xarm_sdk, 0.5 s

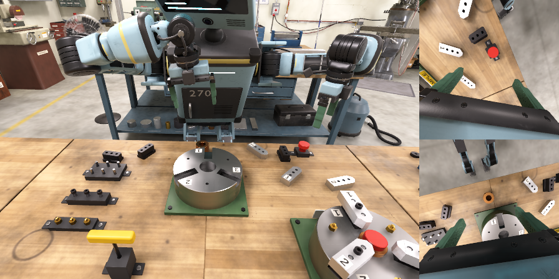R 377 -71 212, -8 14 -99, 7 99 13, 110. L 411 348 170, -1 0 -100, -70 72 1, 110. Base. Camera 1016 -58 480, -84 5 -54, 5 100 2
right.set_servo_cartesian([377.4, -70.5, 212.2, 172.3, -5.2, 176.6])
right.set_gripper_position(850)
left.set_servo_cartesian([410.9, 347.6, 170.1, 179.6, 0.0, -135.9])
left.set_gripper_position(850)
base.move(0.0, 0.0, 0.0)

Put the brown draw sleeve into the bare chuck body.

right.set_servo_cartesian([362.1, -49.0, 208.8, 178.8, -0.4, 175.7])
left.set_servo_cartesian([411.1, 347.5, 170.1, 179.6, 0.0, -135.9])
base.move(-0.1, 0.2, 0.0)
